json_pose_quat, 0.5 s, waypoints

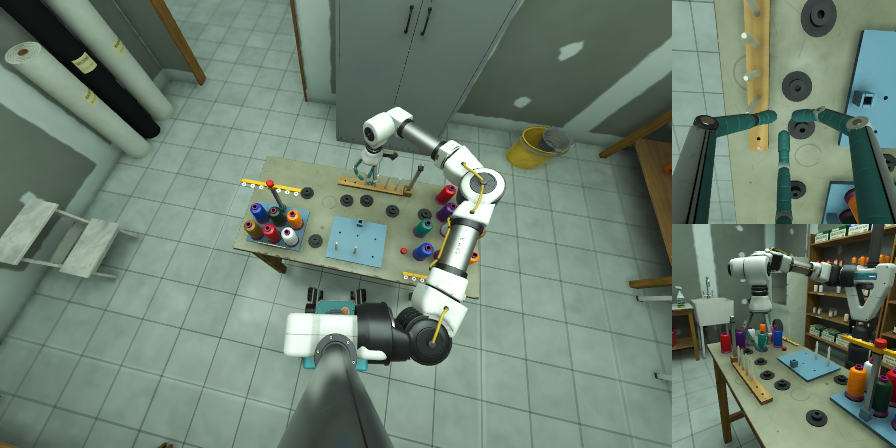R 631 -118 148, -2 1 -100, -80 60 2, 22, tips 0 -17 200, 15 9 199, -15 9 199. Base. Camera 75 -5 1036, 36 2 -93, 3 -100 0
{"arm": {"position": [0.631, -0.118, 0.148], "rotation": [0.006, 0.445, -0.895, -0.006], "gripper": 0.022, "thumb": [0.000, -0.017, 0.200], "index": [0.015, 0.009, 0.199], "middle": [-0.015, 0.009, 0.199]}, "base": [0.000, 0.000, 0.000]}

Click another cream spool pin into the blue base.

{"arm": {"position": [0.683, -0.125, 0.138], "rotation": [0.001, 0.445, -0.895, 0.000], "thumb": [0.000, -0.017, 0.199], "index": [0.016, 0.009, 0.199]}}
